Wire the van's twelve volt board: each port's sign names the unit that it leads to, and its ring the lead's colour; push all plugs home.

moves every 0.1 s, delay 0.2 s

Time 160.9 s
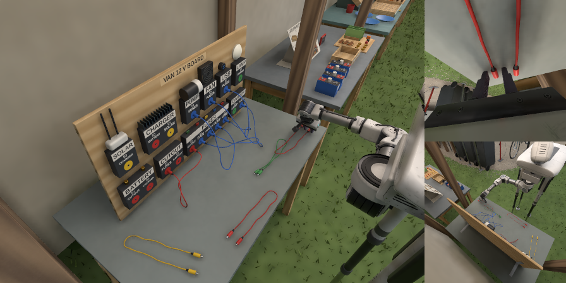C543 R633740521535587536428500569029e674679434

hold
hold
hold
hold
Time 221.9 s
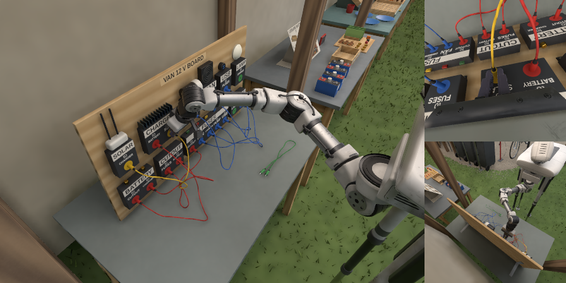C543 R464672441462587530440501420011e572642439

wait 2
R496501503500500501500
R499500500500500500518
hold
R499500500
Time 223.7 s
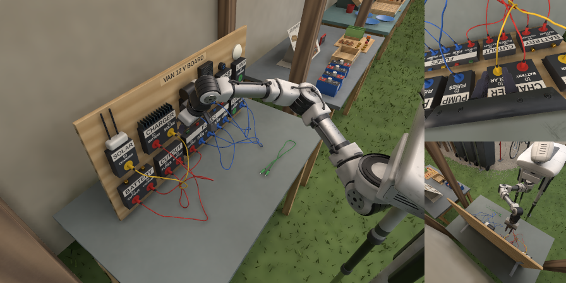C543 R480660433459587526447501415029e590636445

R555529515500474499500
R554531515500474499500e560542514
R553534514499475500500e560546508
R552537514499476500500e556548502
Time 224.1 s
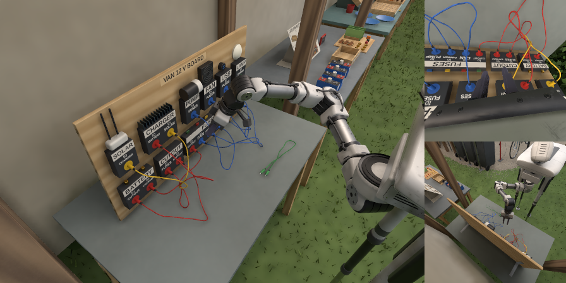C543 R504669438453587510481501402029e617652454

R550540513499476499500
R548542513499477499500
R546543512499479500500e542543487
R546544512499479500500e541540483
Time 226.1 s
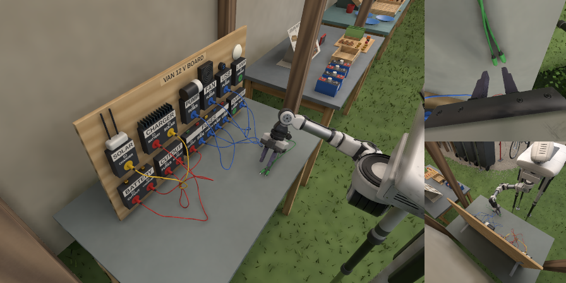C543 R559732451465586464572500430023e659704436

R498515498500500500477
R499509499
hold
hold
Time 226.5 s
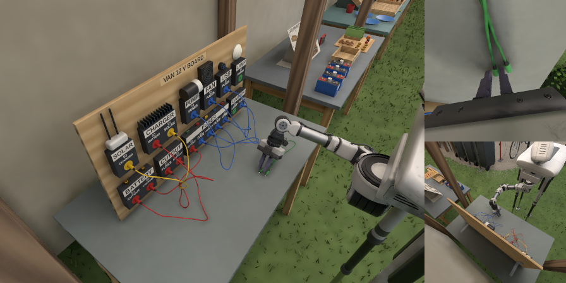C543 R558739451465586464572500430012e658707435

R500501500
R500489500500502499500
R502475503500506499500
R508464512501514500500
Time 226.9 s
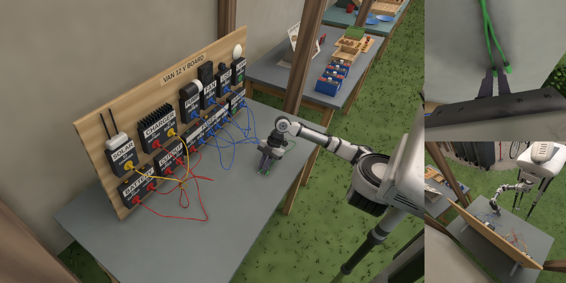C543 R558738451465587464571499430012e658706436

R515461522500522500500e519484496
R520465529500527500500e524484492
R523472533500530500500e524487490
R523475535500531500500e521490490
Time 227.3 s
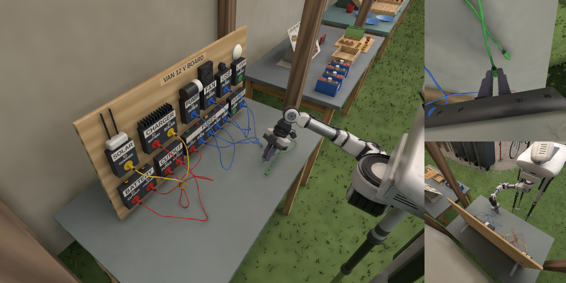C543 R563722459457587476548500412012e665700434

R521476537500531500500e516489493
R514479542501530500500e510486498
R507484547501530500500e502485504
R495491555501529500500e489487513
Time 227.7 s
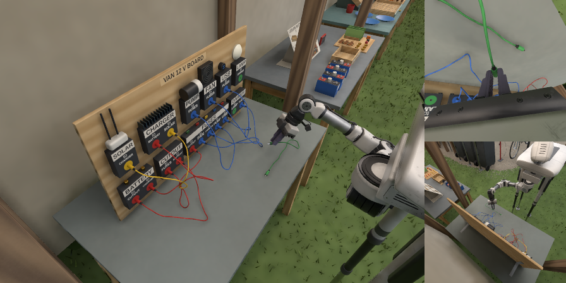C543 R572712475450587498504500400012e672694432

R484498560501528500500e478488520
R473505561501524500500e468488525
R466509558501520500500e460489526
R462512554501517500500e455491525
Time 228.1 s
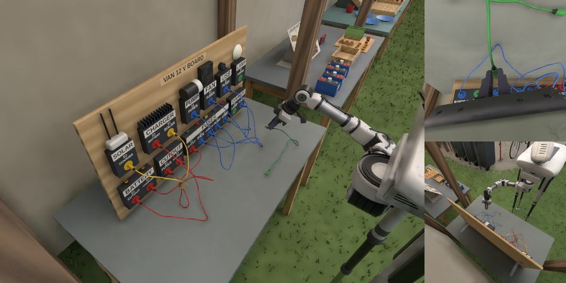C543 R567711500454587517464500407012e663689440

R461513550501515500500e453491522
R465512540501513500500
R470509528501510500500
R480506516501506500500
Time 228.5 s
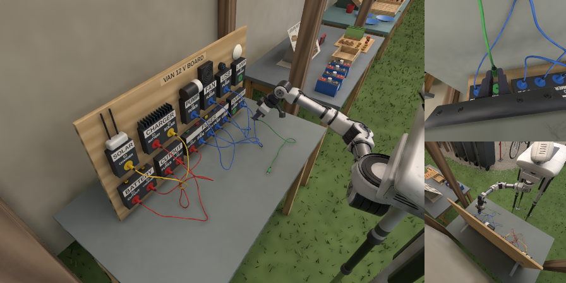C543 R552716521459587527444500417012e644685449

R490503507
R497501502
hold
hold
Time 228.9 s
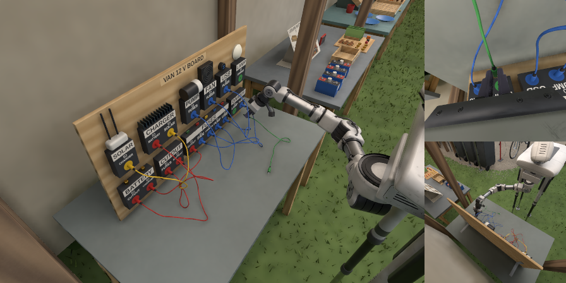C543 R547717526461587530439501420012e638684451

R492500504499499499500
R484499509498499498500
R481499512499499498500
R483500512
R486500510
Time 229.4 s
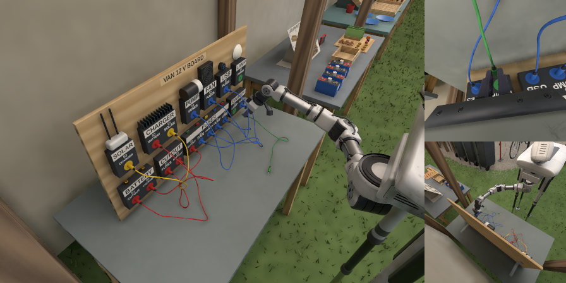C543 R543717528462588528440500420012e630682453

R489500508e486494502
R492500506e491494501
R493499505
R494500504
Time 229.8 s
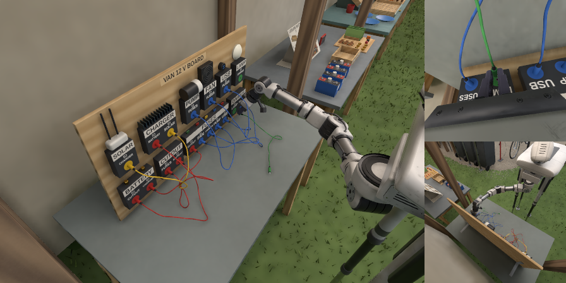C543 R537717533462588528441501420012e623680454

R493500504
R492501506
R490501507
R489501507
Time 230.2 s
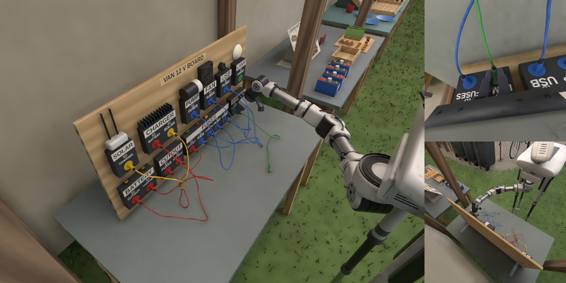C543 R536717534463589528440500420012e619678455

R488500508
R489500506
hold
R493500504
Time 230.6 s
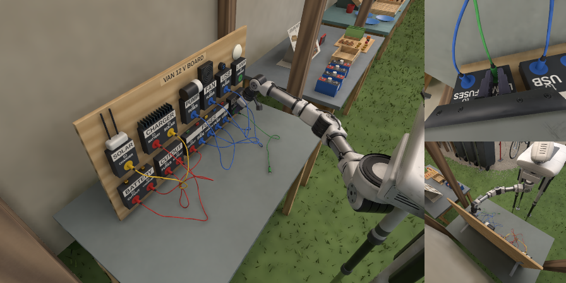C543 R534717536464589527441500420013e615678455

hold
R495500502
R506500495501500501500
R520500487500501500500
R540498480499503499500e549508496
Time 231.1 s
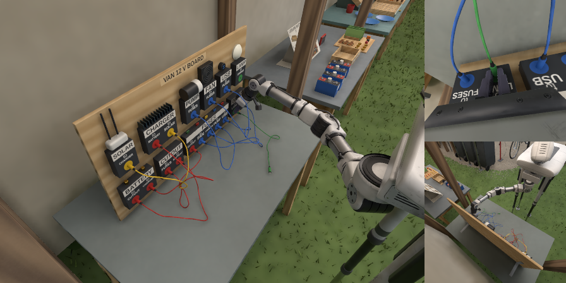C543 R534717536464589528440501420012e618678455

R553493481499506500500e558507492
R561492486499510501500e559507488
R564493492500514501500e558506483
R566499501501517501500e550507482
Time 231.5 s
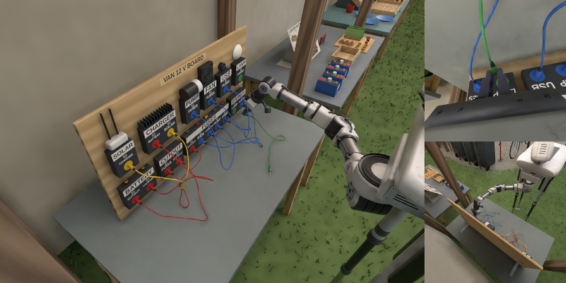C543 R551716528465589530435501424012e640682451

R563511509501519501500e539513482
R549528520501519502500e522517487
R533541527501518501500e506517493
R520543524501514500500
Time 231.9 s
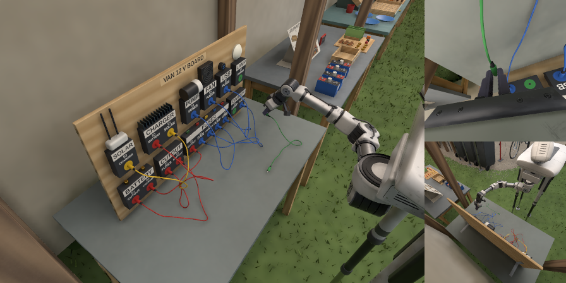C543 R577717530472587540418500443012e656687444

R511539516501509500500
R505530508
R502523503501502500516
R500513501
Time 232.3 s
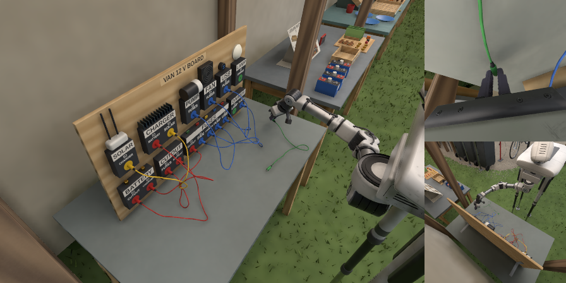C543 R585735538479587545409499458012e655694443

hold
hold
hold
hold
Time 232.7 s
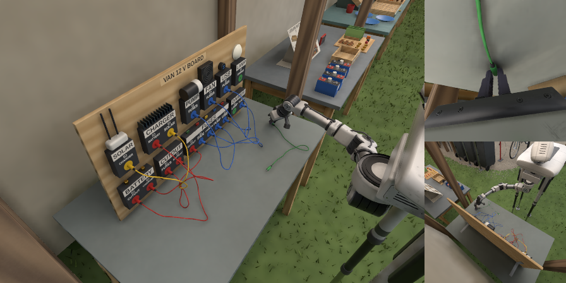C543 R586740539479587546409500459021e654696442

R500498500
R500491500
R501483499e504489502
R502478496
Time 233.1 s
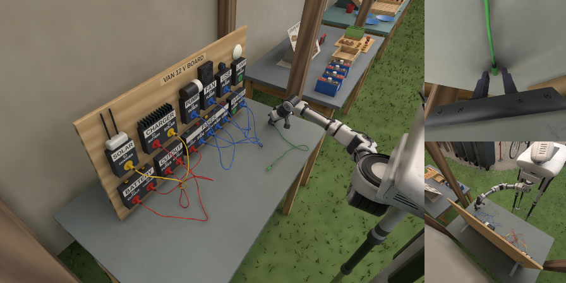C543 R586739539479587546409500459028e654695442

R503478494
R503481493
R503485493
R502491496
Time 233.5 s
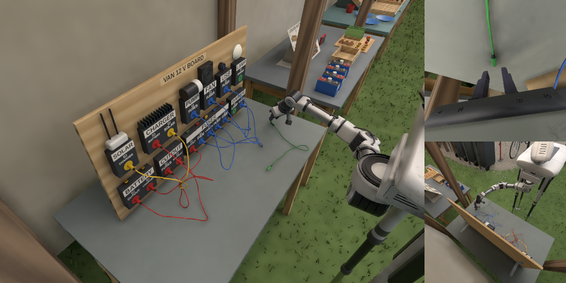C543 R586730537479587546409500459028e657691442

R502496498
hold
hold
hold
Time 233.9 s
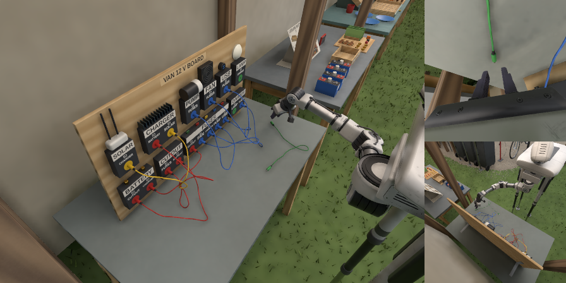C543 R587727535479587546409500459028e658691442

R498509502500504500500
R497519503500508500500
R497524504500509500500
R498523504500507500500e494507500
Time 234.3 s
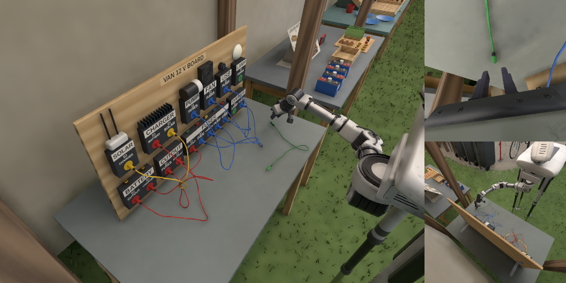C543 R587730536482587547407500464028e657692442

R499521503
R499516502500501500472
R500509501
hold
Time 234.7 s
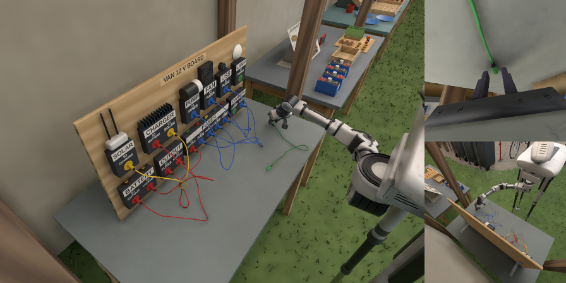C543 R586739537485587547405500470028e655696442

hold
hold
hold
R501499499
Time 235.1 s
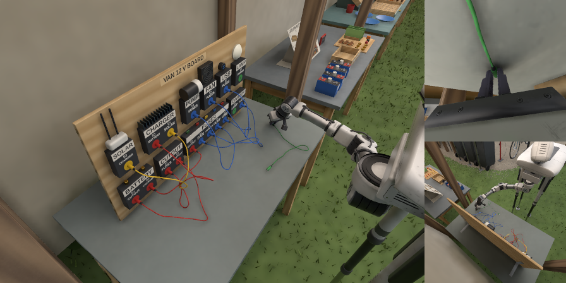C543 R586740537485587547405500470011e654696442

R508490493500499500500
R511480486500497500500
R494471480500489500500
R471467477500481500500e503485504
R453467476500476500500e492482510
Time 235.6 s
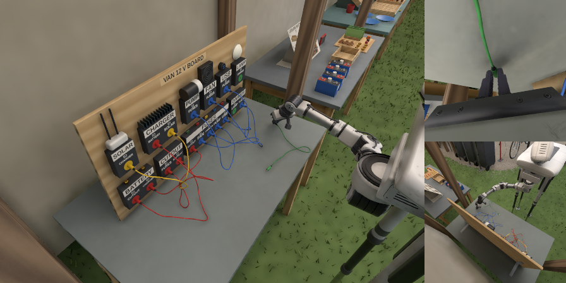C543 R587732532481587547407500463011e659694440

R443471477500474500500e481484514
R439475482500474500500e471486517
R440480490500476500500e465485518
R449489501500483500500
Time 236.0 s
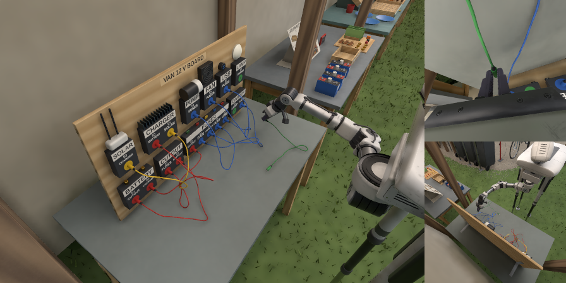C543 R564719523466587537426500432011e652687446

R462497509500490501500
R478501509
R490501505500499500500
R497500502
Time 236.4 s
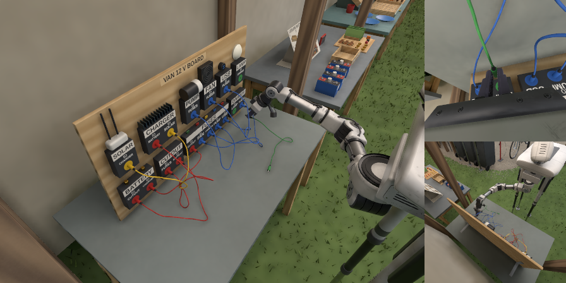C543 R547717525460587530440500420011e639684451

hold
hold
hold
R494500505
R487500511
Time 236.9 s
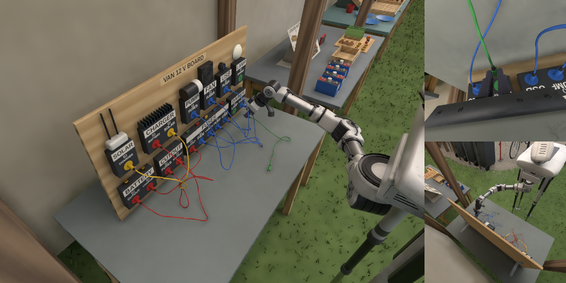C543 R547717526460587530440500420011e638684451

R482499513
R483499512
R487499509
R490500507
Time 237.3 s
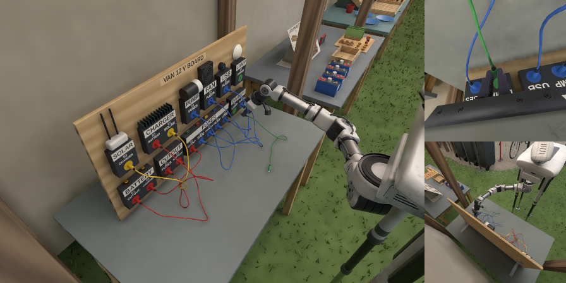C543 R541717530460587530440500420011e629682453

R492500506
R493500505
R494500504e493495501
R494500505
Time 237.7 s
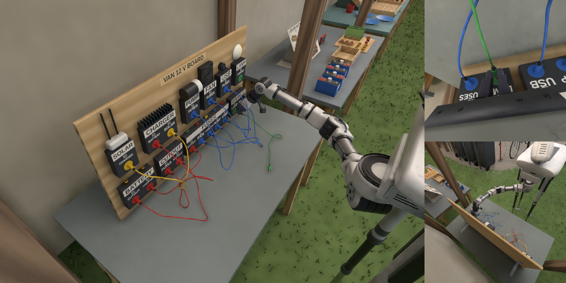C543 R537717533460587530440500420011e624681454

R493500505
R492500505
R491501507
R489501508502500502500
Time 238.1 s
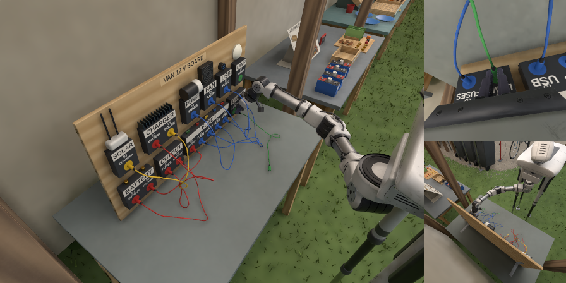C543 R535717535461587529440500420011e620679454

hold
R493501505
hold
hold
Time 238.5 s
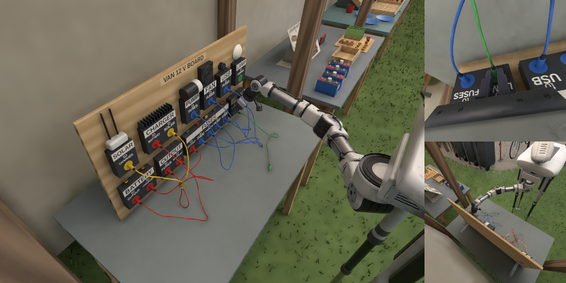C543 R534717535461588528440499420011e618679455

R496501503501500501500
R500501501500500500518
R500501500
hold
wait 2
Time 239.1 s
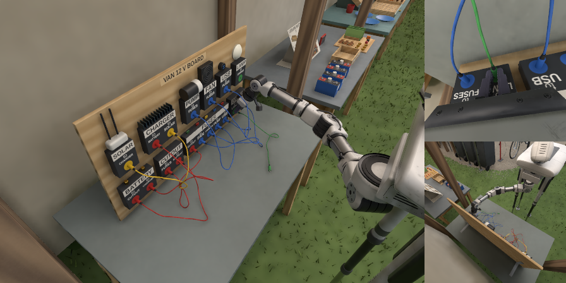C543 R534717535462588528440499420019e618679455

hold
R502498499
R510488493
R519477487
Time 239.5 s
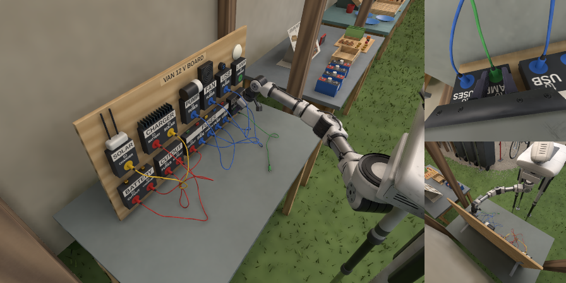C543 R534717535461588528440499420029e619679455

R526469482500499500500e535491498
R530468477500497500500e540490496
R537476469500491500500e547498492
R543486461499483500500e551508487
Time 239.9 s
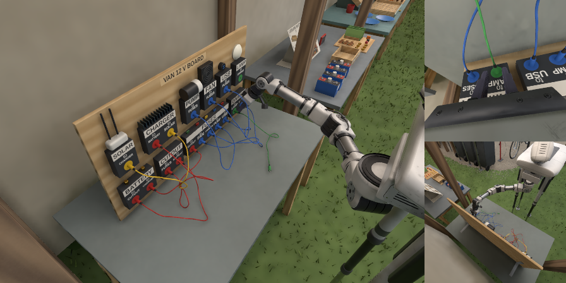C543 R543707529461588529440500420029e633676453

R548496455499477500500e553515482
R549502452500473500500e551518478
R547505451499470500500e545520476
R543506452499469500500e536519477
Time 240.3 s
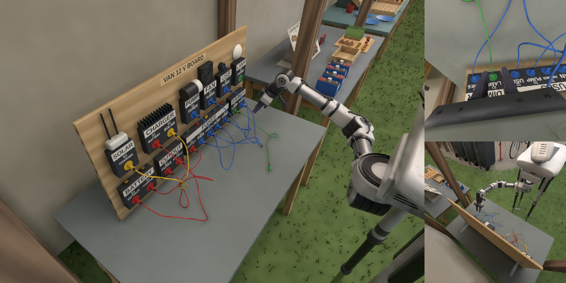C543 R561702512455587518463500407029e655681446

R535508454499469500500e527517480
R526509457499468500500e518513485
R516510460499468500500e509510491
R508511463499468500500e502509496
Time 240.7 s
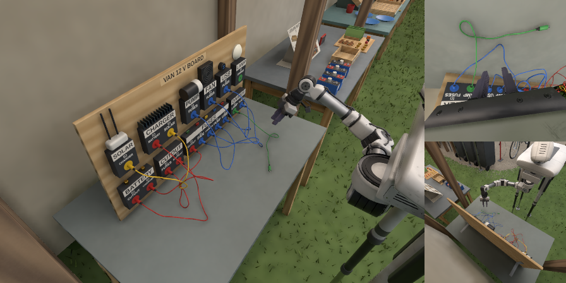C543 R578705490451587495512501401029e668689437

R501513467499468500500e495508501
R495513470499468500500e493499505
R490513472499469500500e491490509
R487514474500469500500e489483512
